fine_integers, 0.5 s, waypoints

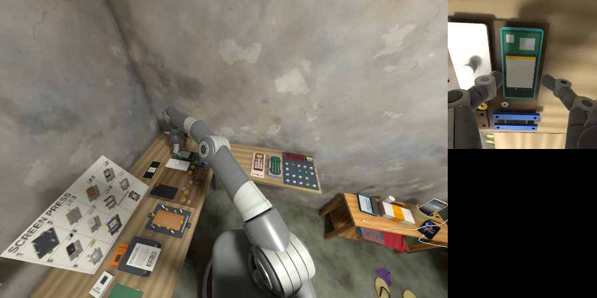R 721 404 72, 1 0 -100, 96 -28 1, 59, tips 0 -42 176, 30 124 157, 0 40 178, -30 125 157. Base. Camera 19 153 831, 67 -3 -74, -5 -100 0
72064,40423,7201,25071,18871,71,5940,0,-4232,17584,3034,12450,15714,0,4037,17808,-3034,12470,15701,0,0,0

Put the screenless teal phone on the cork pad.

71981,40284,4728,25070,18858,102,5985,0,-4232,17592,3034,12484,15737,0,4055,17816,-3034,12477,15723,-4,1,-3
